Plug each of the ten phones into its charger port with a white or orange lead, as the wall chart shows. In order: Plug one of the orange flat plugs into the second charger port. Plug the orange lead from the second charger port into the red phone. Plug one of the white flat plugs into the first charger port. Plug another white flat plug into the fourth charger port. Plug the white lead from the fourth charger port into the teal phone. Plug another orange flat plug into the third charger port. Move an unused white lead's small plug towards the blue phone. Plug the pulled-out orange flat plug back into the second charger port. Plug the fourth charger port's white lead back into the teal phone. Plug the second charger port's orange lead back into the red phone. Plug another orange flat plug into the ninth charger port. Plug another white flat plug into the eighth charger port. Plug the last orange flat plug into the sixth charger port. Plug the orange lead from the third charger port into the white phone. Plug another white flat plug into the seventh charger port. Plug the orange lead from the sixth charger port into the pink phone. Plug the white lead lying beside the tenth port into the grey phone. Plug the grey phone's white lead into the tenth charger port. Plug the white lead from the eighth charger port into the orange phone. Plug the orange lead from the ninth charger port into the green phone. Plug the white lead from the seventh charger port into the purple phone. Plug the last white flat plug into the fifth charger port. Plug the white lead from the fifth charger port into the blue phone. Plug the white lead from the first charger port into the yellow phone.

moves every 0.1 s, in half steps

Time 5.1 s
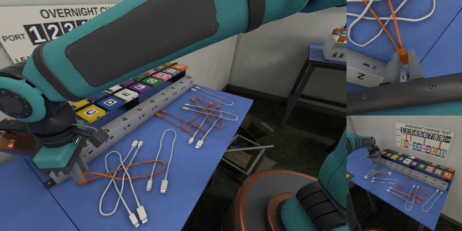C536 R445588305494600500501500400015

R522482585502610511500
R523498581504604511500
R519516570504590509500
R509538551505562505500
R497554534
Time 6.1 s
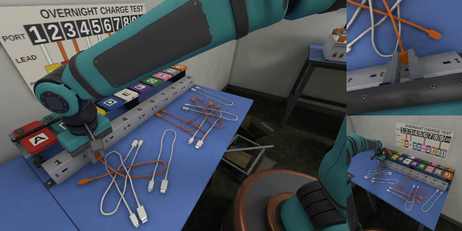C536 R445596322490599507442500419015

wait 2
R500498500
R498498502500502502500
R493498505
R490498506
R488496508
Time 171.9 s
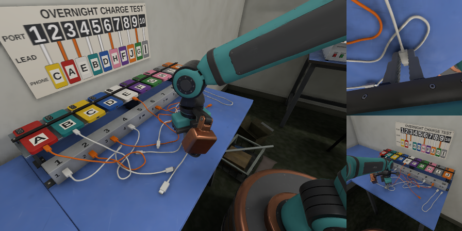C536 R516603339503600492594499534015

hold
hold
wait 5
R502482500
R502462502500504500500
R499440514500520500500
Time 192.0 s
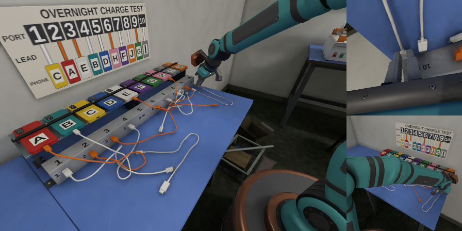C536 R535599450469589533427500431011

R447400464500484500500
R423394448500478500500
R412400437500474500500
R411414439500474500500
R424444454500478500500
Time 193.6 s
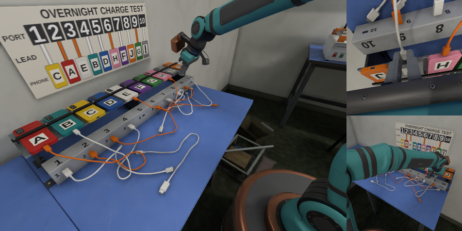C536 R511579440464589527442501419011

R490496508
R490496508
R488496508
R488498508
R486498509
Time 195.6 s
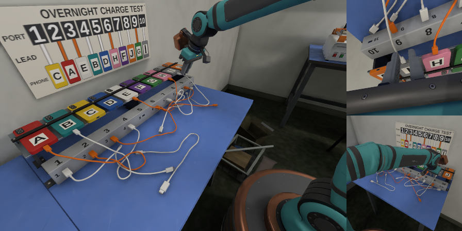C536 R516575430471591531427500432013

R574568379491566496500
R558578406493550496500
R539582435495534497500
R522574464
R512560482
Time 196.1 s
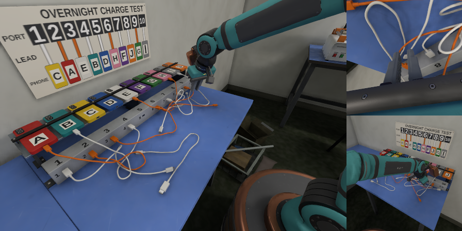C536 R526589413484593534409500458013

R506538493
hold
hold
hold
hold
R500510502
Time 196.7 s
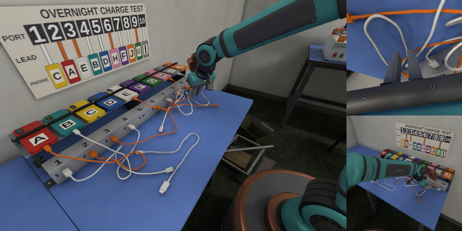C536 R527594412485593534409500459013

R496522507
R491536514
R488540518
R488538516
R491530512
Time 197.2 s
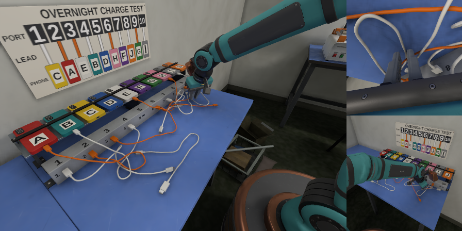C536 R525600414485593534409500459013

R496520507
hold
hold
R500500498500502500487
R500498498
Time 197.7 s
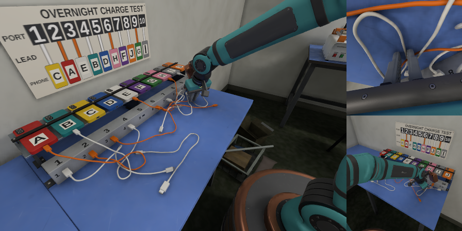C536 R524603416485593534409500460007

hold
hold
hold
hold
R519492498502492500500
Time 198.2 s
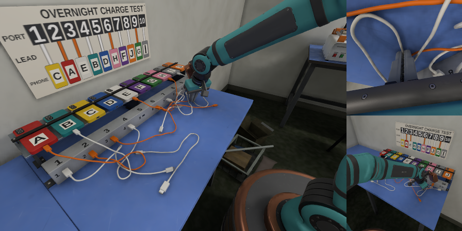C536 R524603415485593534408500460002

R537490498502484500500
R564488498500474500500
R584492500500468500500
R599496508500462500500
R605498517500460500500
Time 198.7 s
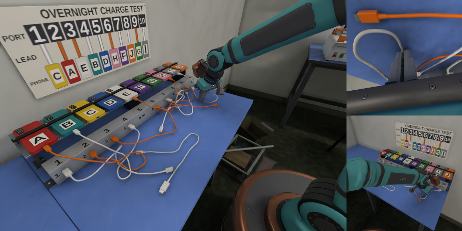C536 R537602416479593531417500444002

R605500527500458500500
R597502532500460500500
R581502530500466500500
R562500524502474500500
R539498517
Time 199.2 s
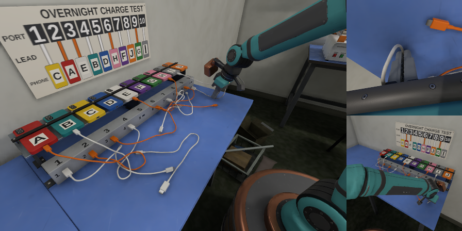C536 R553603422472593525432499427002

hold
R510498502500496500500
hold
hold
hold
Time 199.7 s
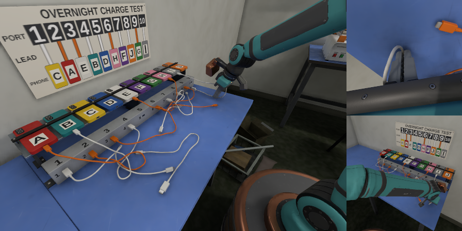C536 R554603422471593524434499425002

R502498498500500500510
R502498498500500500506
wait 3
R500496498
hold
R500480498
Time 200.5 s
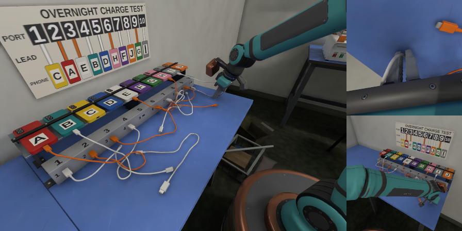C536 R554603422471593524434499425007

R502460498
R502426498
R500394500502500500518
R480374518507502504500
R456366541515504507500
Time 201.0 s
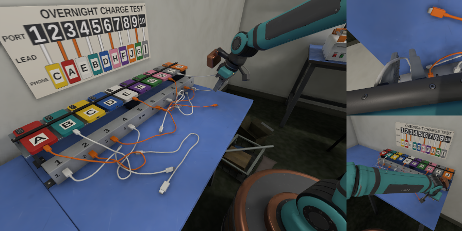C536 R554590423471592525434500425025

R425392571524506513500
R400430592531508519500
R400482590531508519500
R416524575525508518500
R446560549518504512500
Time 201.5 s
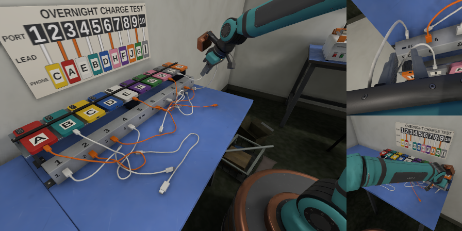C536 R538578438465584541430505428025

R472582525
R490584510
R498570502
R500548498
hold
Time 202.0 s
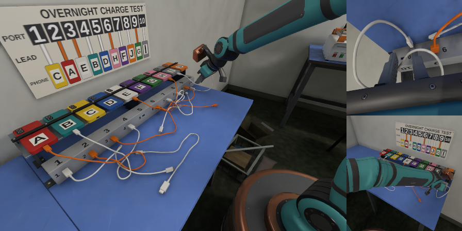C536 R534592441462581545429506429025

hold
R502502498
hold
hold
R506486491496500499515
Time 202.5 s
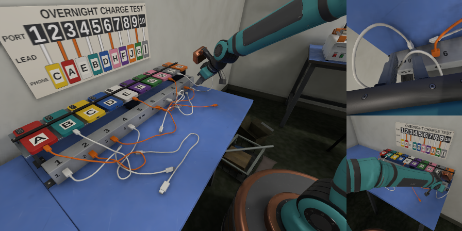C536 R534593441462581545430506429025

R512472484493498496500
R520454476489498495500
R525444469487496495500
R528436465485496495500
R528436465485496495500
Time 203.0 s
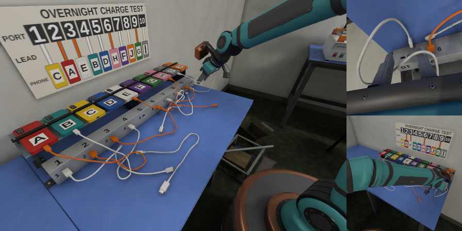C536 R537586437464585539431503428040

R523444468485496495500
R520454474489496495500
R514470483
R508482490
hold
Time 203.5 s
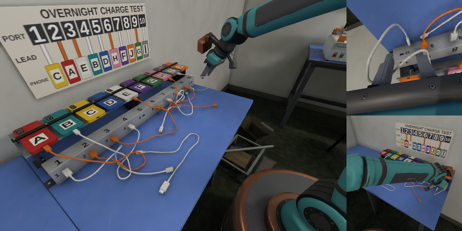C536 R541578433465588532432500427040

hold
hold
hold
R504494499495508495500
R509490498488518489500
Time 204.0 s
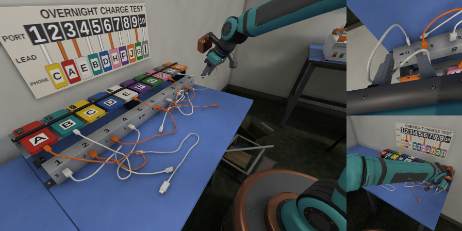C536 R541578433466588532432500427040

R513484499479534483500
R517478498472546477500
R519476496467554474500
R519474496462558475500
R518472494460560477500
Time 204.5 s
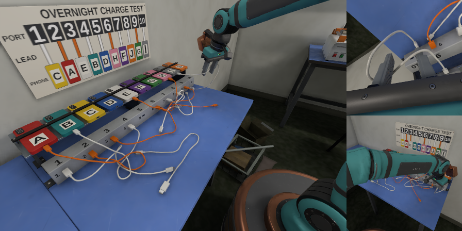C536 R543575432485596522414499449040

R516472493461558481500
R511476494466548486500
R510480494475536490500
R505488495485522495500
hold
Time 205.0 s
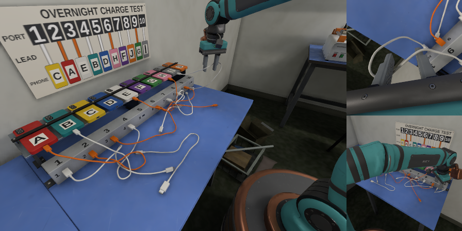C536 R545571432498600505403500477040

hold
R502496498498500500500
hold
R502496498
hold
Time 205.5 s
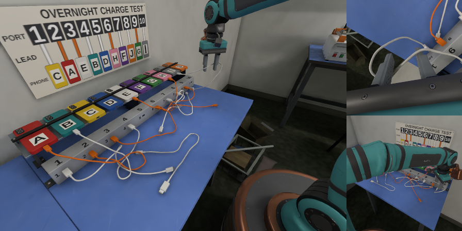C536 R545571432499600503402500478040

R501498496500506500540
R501498496500516500500
R502498492500532500500
R502498490500552500500
R501500486500572500500
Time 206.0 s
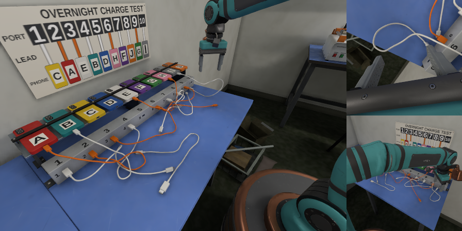C536 R545571431500600503400500491080

R502502482500590500500
R502502480500602500500
R503502478500608500500
R502502480500606500500
R502502482500596498500
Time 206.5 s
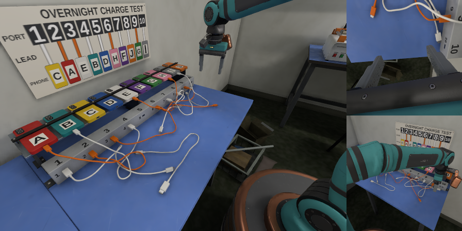C536 R545572428501600503415500552080

R502502484500580498500
R501500488500560500500
R500498490500540500500
R501498494500522500500
hold
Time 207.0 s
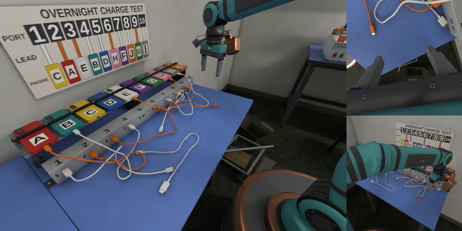C536 R545572426503600502442500581080

R500498498500504500500
hold
hold
R502496498
R497500503502496502460
R487508513501490506460
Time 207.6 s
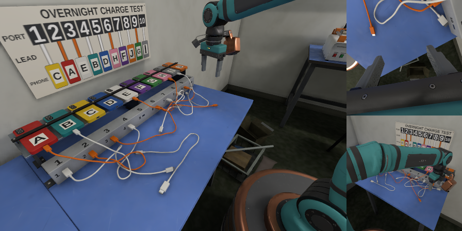C536 R545573426503600502443500582077

R467522528501478513460
R446536547500466518460
R432550559501458525500
R423558563498456526500
R427564553499462522500
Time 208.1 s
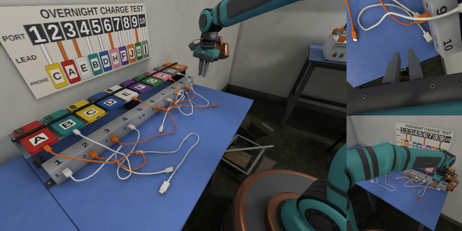C536 R536580434491600501428493569015

R438566539500472516500
R452564524
R466556513501492506500
R478542507
R487524501
